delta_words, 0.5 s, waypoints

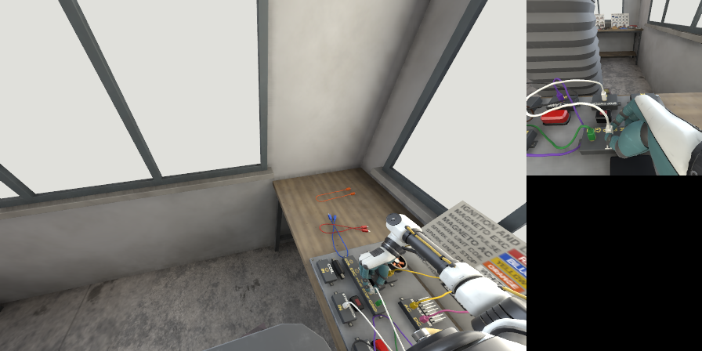R 362 679 221, -8 80 -59, -99 -2 11, 0, tips 17 37 123, 16 58 125, 7 45 63, -10 43 56, -22 42 51. Base. Camera 738, -1 63 77, 100 1 0

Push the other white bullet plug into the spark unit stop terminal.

R right 1 down 3 away 1 tipaway 0t500518493i504480492m500500501r500500500l500500500 B500500500
